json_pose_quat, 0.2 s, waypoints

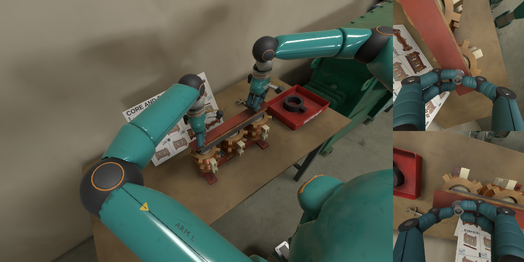R 513 -139 231, 1 -1 -100, -29 96 -1, 10, tips 0 -16 129, 12 11 130, -12 10 131. L 513 126 230, 0 2 -100, -87 48 1, 8, tips 0 14 129, 12 -12 131, -12 -11 130. Base. Camera 153 271 755, 60 -22 -77, -52 -84 -16
{"right": {"position": [0.513, -0.139, 0.231], "rotation": [0.003, -0.144, 0.990, -0.007], "gripper": 0.010, "thumb": [0.000, -0.016, 0.129], "index": [0.012, 0.011, 0.130], "middle": [-0.012, 0.010, 0.131]}, "left": {"position": [0.513, 0.126, 0.230], "rotation": [0.005, -0.508, 0.862, 0.007], "gripper": 0.008, "thumb": [0.000, 0.014, 0.129], "index": [0.012, -0.012, 0.131], "middle": [-0.012, -0.011, 0.130]}, "base": [0.000, 0.000, 0.000]}

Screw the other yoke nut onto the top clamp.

{"right": {"rotation": [0.005, 0.119, 0.993, -0.003], "gripper": 0.000, "thumb": [0.000, -0.010, 0.127], "index": [0.012, 0.007, 0.128], "middle": [-0.012, 0.006, 0.128]}, "left": {"position": [0.512, 0.123, 0.230], "rotation": [0.001, -0.263, 0.965, 0.009], "gripper": 0.000, "thumb": [0.000, 0.008, 0.126], "index": [0.012, -0.007, 0.128], "middle": [-0.012, -0.006, 0.128]}}
